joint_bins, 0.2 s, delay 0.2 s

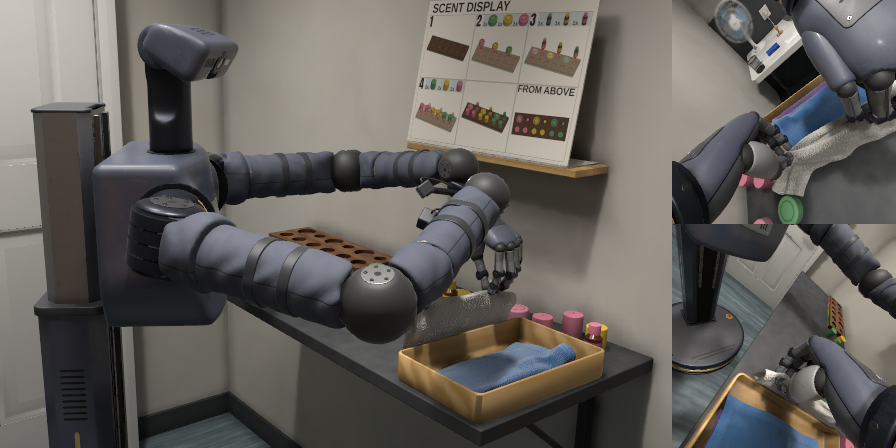R joints 81 37 -69 93 118 -90 -63, 466 -98 926, 0 0 -100, -52 85 0, 1, tips 16 43 122, 22 59 125, 4 59 124, -12 56 122, -27 57 109. L joints 89 22 -80 82 88 -62 1, 599 -17 925, -1 0 -100, -53 85 0, 1, tips 16 -42 122, 21 -59 126, 3 -56 125, -13 -52 121, -28 -54 109. Torso joints 572. Base. Camera 217 -1249 1342, 8 97 -24, 100 -8 1

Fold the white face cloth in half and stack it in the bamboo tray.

125 130 128 123 127 126 121 0 128 128 128 128 128 128 128 128 128 128 128 128 128 128 128 127 121 126 119 127 131 126 0 128 128 128 128 128 128 128 128 128 128 128 128 128 128 128 128 128 128 128
